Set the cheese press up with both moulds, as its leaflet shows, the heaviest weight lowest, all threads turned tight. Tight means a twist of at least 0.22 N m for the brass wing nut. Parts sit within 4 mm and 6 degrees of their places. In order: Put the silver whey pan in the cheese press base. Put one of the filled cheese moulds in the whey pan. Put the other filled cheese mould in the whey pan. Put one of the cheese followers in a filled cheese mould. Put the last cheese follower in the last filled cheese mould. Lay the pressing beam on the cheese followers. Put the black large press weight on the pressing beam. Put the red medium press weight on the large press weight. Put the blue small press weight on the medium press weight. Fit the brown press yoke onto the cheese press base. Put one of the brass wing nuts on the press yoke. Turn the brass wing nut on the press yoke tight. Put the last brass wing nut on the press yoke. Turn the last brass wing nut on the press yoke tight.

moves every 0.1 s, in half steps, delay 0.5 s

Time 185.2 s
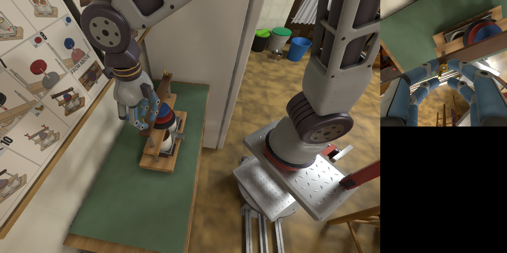C552 R468591328500600500543500591014t519485647i518515647m482514646r482485646e555491329

R500500500500382500500
R500500500500382500500
R500502500498382501500
R500506500498390501500
R500512500500404500500
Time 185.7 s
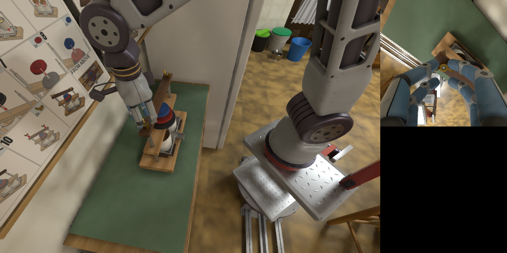C552 R468591328500600500438500579014t519485647i518515647m482515647r482485646e555491329

R500520500500430500500
R500524500500466500500
R500518500500528500500
R500508500500584500500
R500502500500612500500
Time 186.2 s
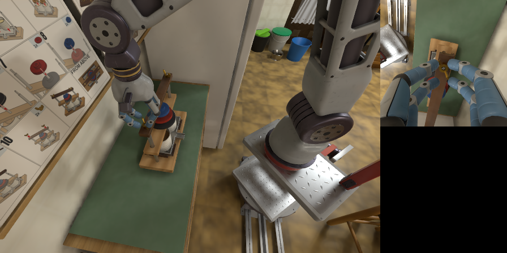C552 R468592328500600499401500484014t519485647i518515647m482515647r482485646e555491330

R500500500500618500500
R500500500500618500500
R500500500502620499500
R500500500502620499500m500498499
R500500500500620500500
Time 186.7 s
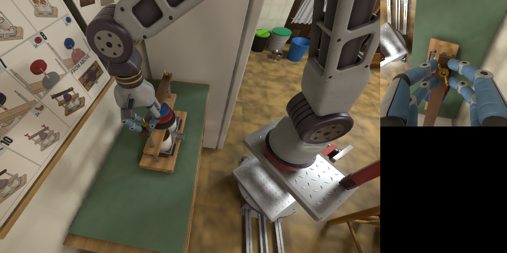C552 R468596328500600499400500502014t519484647i518515647m482516647r482485646e553492330

R500500500500620500500t499501499
R500500500500618500500
R500500500500618500500
R500500500500620500500t500502500
R500500500500620500500m500497499
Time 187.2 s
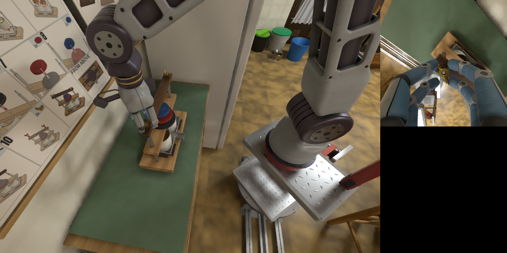C552 R468596328500600500457500590014t519484647i518515647m482516647r482485646e553492329

R500500500500616500500
R500500500500598500500
R500500500500576500500
R500498500500544500500t501501500
Rm500497499
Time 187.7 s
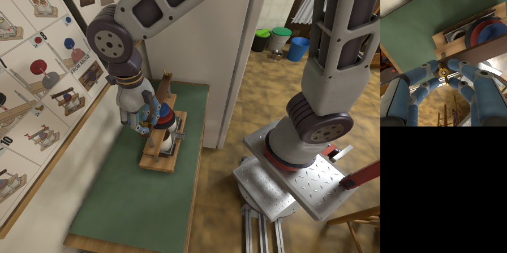C552 R468596328500600499562500578014t518485646i518515647m482516647r482485646e553492330

hold
R500500500
R500498500500496500500
R500490500500472500500t500501499
R500480500500442500500
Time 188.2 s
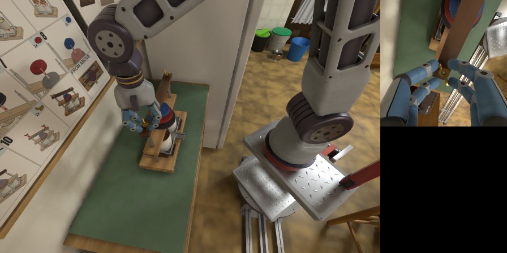C552 R468596328499600500598501521014t518485647i518515647m482515647r482485646e553492330

R500476500500414500500t499500500m500499500
R500480500500396500500t500499500m500501500
R500490500500388500500m500502501
R500498500500384500500t500499500
R500500500500382500500
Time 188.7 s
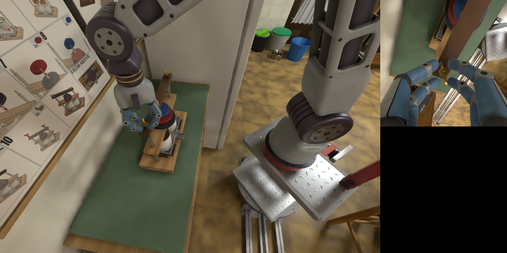C552 R468594328499600500594501535013t519486646i518515647m482514646r482485646e553492330

R500500500500382500500
R500500500500382500500
R500500500500382500500
R500500500500382500500
R500500500500382500500
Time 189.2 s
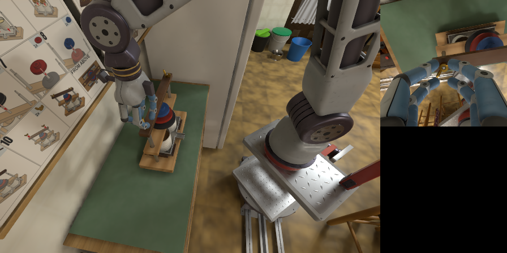C552 R468591328500600499521501598014t519485646i518515647m482515647r482485646e555491330

R500500500500382500500
R500502500500382500500
R500506500498390501500
R500512500498402501500
R500520500500430500500
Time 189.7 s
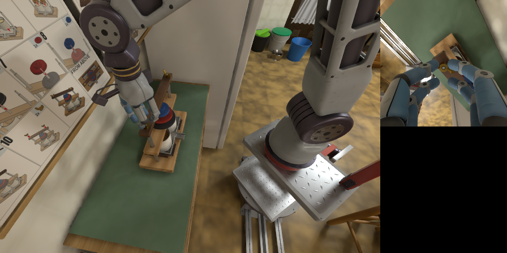C552 R468591328500600500422500563014t518485646i518515647m482515647r482485646e555491329

R500526500500468500500
R500518500500530500500
R500508500500584500500
R500502500500610500500
R500500500500618500500
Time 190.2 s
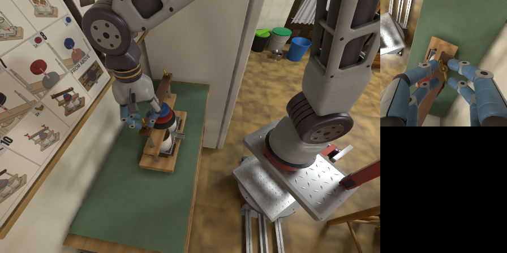C552 R468593328500600499405500469014t518485646i518515647m482515647r482485646e554492330

R500500500502620499500t500501500
R500500500500620500500
R500500500500618500500
R500500500500618500500t500502500m500498499
R500500500500620500500
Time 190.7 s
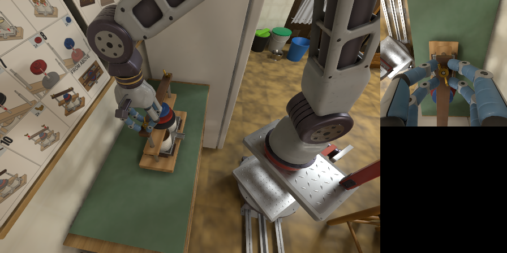C552 R468596328500600499403500523015t518484647i518515647m482516647r482485646e553492330

R500500500500620500500
R500500500500620500500
R500500500500620500500m500498499
R500500500500618500500
R500500500499616498500
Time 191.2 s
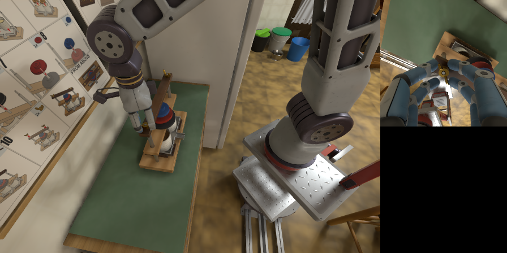C552 R468596328500600500478500597014t518485647i518515647m482516647r482485646e553492329

R500500500499600498500
R500500500500576500500t500502499m500497499
R500500500500544500500
hold
hold
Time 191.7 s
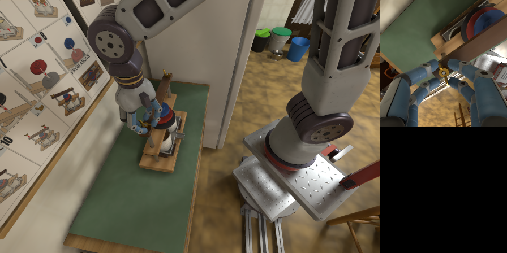C552 R468596328500600500578501563014t518485647i518515647m482516647r482485646e553492330

hold
R500488500500470500500t500501499
R500478500500438500500
R500476500500414500500t500499500m500499500
R500482500500398500500m500501501
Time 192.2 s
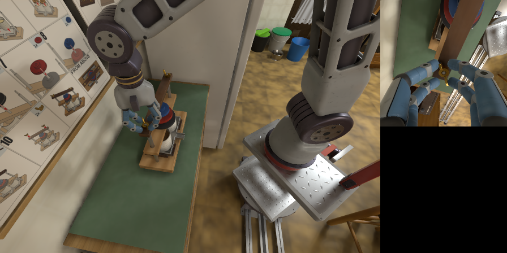C552 R468596328500600499598500521013t518486647i518515647m482515646r482485646e553492330

R500488500500388500500m500502501
R500496500500384500500
R500500500500382500500
R500502500500382500500
R500500500500382500500
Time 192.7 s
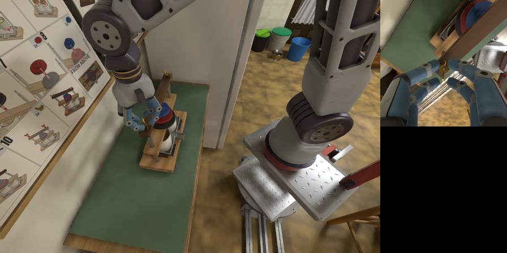C552 R468592328500600499576500565013t518486646i518515647m482513646r482485646e554492330

R500500500498382501500
R500500500498382501500
R500500500500382500500
R500500500500382500500
R500502500500384500500
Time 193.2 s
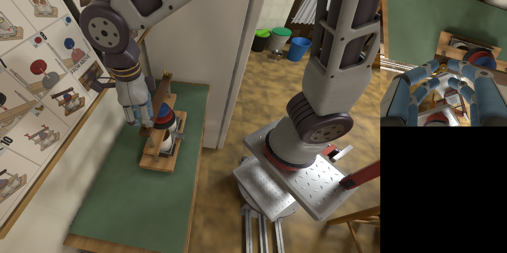C552 R468591328500600500478500597013t518485646i518515647m482515647r482485646e554491329

R500506500500390500500
R500512500500402500500
R500520500498432501500
R500526500500468500500
R500518500500528500500
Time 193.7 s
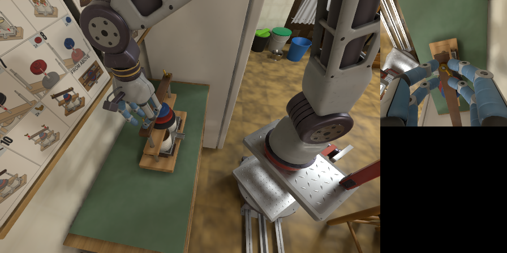C552 R468591328500600500403500524013t518485646i518515647m482515647r482485646e555491329

R500508500500584500500
R500500500500612500500
R500500500500618500500
R500500500500618500500t500501500
R500500500500618500500
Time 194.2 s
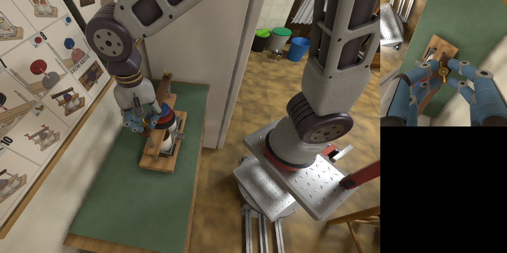C552 R468596328500600500406500465013t518485646i518515647m482515647r482485646e553492329

R500500500500618500500m500498499
R500500500500620500500
R500500500500620500500
R500500500500618500500
R500500500500618500500t500502500
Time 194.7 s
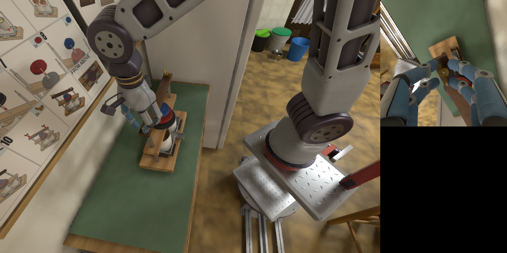C552 R468596328500600500423500563015t518484647i518515647m482516647r482485646e553492330

R500500500499620498500
R500500500499620498500
R500500500502616499500m500497499
R500500500502598499500
R500500500500576500500
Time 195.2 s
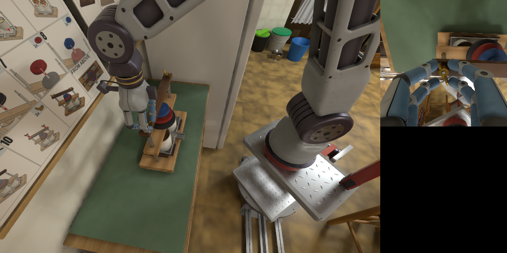C552 R468596328500600499522501598014t518484647i518515647m482516647r482485646e553492330

R500500500500544500500
R500500500500516500500
hold
Rm500498500
R500498500500494500500
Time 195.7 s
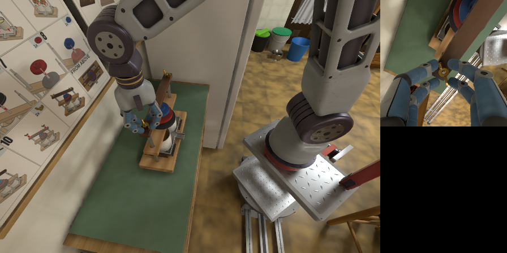C552 R468596328500600500594500533014t518485647i518515647m482515647r482485646e553492329

R500488500500470500500
R500480500500442500500t501500499
R500478500500416500500t500499500m500500499
R500482500500398500500m500501500
R500490500500388500500
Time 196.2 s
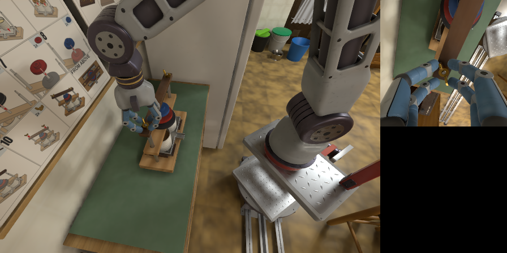C552 R468596328500600500598500521013t518485647i518515647m482515647r482485646e553492329

R500496500500384500500
R500500500500382500500
R500500500500382500500
R500500500500382500500
R500500500500382500500
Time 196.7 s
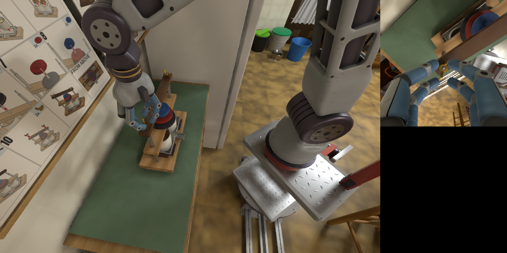C552 R468591328500600500561500579014t518485647i518515647m482514646r482485646e555491329

R500500500500382500500
R500500500500382500500
R500500500500382500500
R500502500500384500500
R500506500500392500500
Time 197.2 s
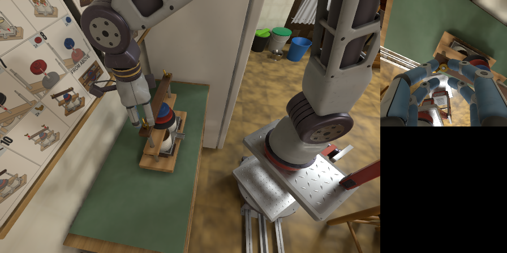C552 R468591328500600500457500590014t518485647i518515647m482514646r482485646e555491329

R500512500500404500500
R500520500500430500500
R500526500500466500500
R500518500500528500500
R500506500500584500500
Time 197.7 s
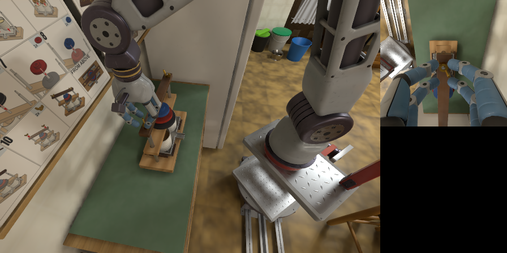C552 R468591328500600500400500504014t518485647i518515647m482514646r482485646e555491329

R500500500500612500500
R500500500500618500500
R500500500500618500500
R500500500500618500500
R500500500500618500500t500501499
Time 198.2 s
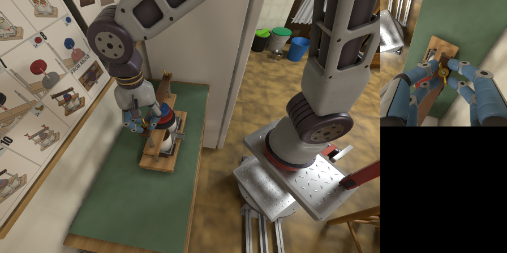C552 R468596328500600500402500481014t518485647i518515647m482515647r482485646e553492329

R500500500500620500500
R500500500500620500500
R500500500500618500500
R500500500500618500500t500502500
R500500500500620500500m500498499
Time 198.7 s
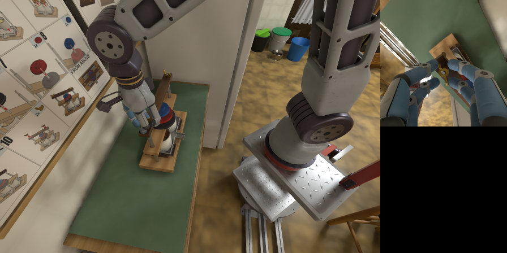C552 R468596328500600500438500579015t518484647i518515647m482516647r482485646e553492329

R500500500500620500500
R500500500500616500500
R500500500500598500500
R500500500500576500500t501502499
R500500500500544500500
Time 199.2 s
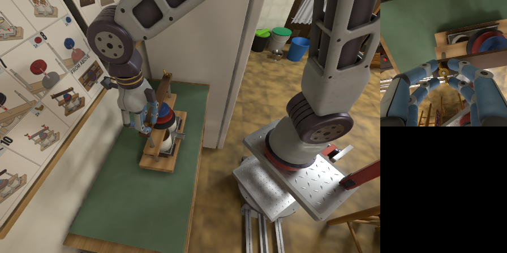C552 R468596328500600500543500590014t518484647i518515647m482516647r482485646e553492329

hold
Rt500501500
Rm500498500
R500498500500496500500
R500488500500470500500
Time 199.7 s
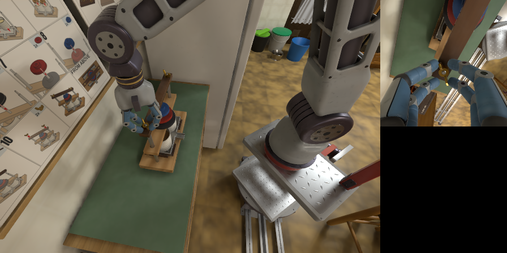C552 R468596328500600500597500523013t519485647i518515647m482515646r482485646e553492330

R500478500500442500500
R500478500500416500500t500499500m500500499
R500482500500396500500m500501500
R500490500500388500500
R500496500500384500500
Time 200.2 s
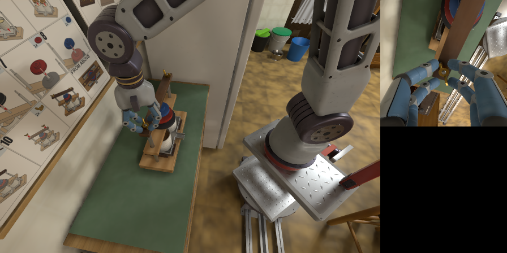C552 R468596328500600500597500525013t519486647i518515647m482515647r482485646e553492330

R500500500500384500500
R500500500500384500500
R500502500500382500500
R500502500500382500500
R500500500500384500500
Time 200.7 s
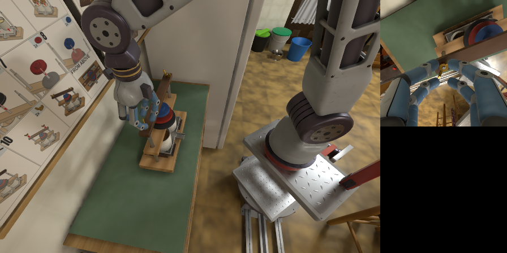C552 R468591328500600500543500591014t519485647i518515647m482514646r482485646e555491330

R500500500500384500500
R500500500498382501500
R500500500498384501500
R500504500500392500500
R500512500500402500500
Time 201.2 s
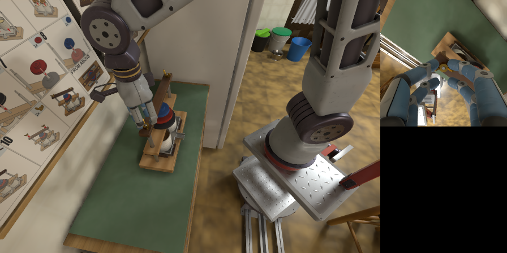C552 R468591328500600500439500579014t519485647i518515647m482514646r482485646e554491329

R500522500500430500500
R500526500500468500500
R500518500500528500500
R500506500500584500500
R500500500500610500500
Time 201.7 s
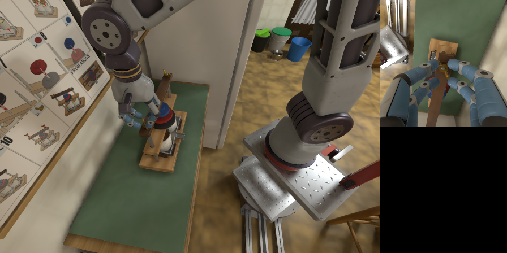C552 R468592328500600500401500486014t519485647i518515647m482514646r482485646e554491330

R500500500500616500500
R500500500500618500500t499501500
R500500500500620500500
R500500500500618500500
R500500500500618500500
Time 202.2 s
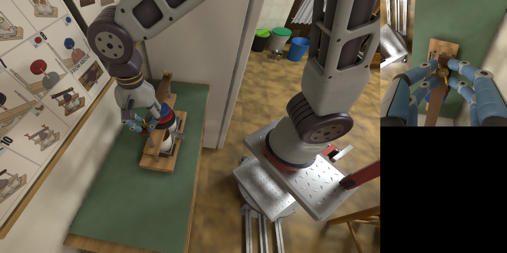C552 R468596328500600500400500504014t519484647i518515647m482515647r482485646e553492330

R500500500500618500500
R500500500499618498500t500502499
R500500500499618498500m500498499
R500502500502620499500t501502499
R500500500502620499500
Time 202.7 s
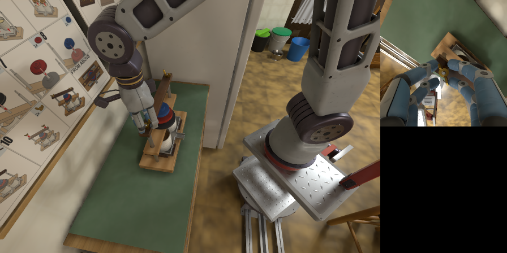C552 R468596328500600499458500591015t518484647i518515647m482516647r482485646e553492330

R500500500500614500500
R500500500500598500500m500498500
R500500500500576500500
R500500500500544500500
Rm500497499
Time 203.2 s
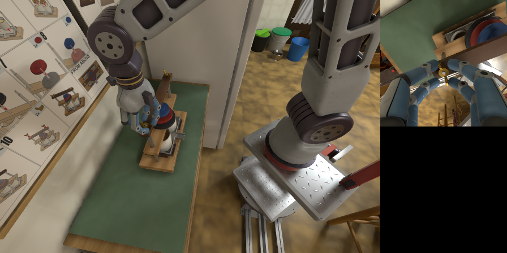C552 R468596328500600500563500578014t518485646i518515647m482516646r482485646e553492329

hold
hold
R500488500500472500500t499501500
R500478500500440500500
R500476500500414500500t499500500m500499500
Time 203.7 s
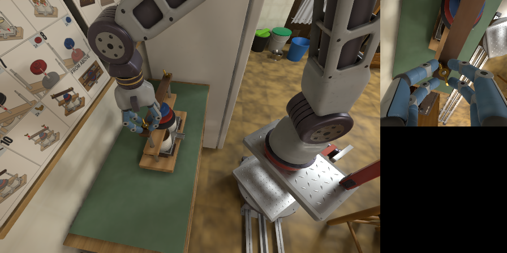C552 R468596328500600500598500521014t519485646i518515647m482515647r482485646e553492330

R500482500500396500500t500499500m500501500
R500490500500386500500
R500496500500384500500m500502500
R500500500500382500500
R500500500500382500500
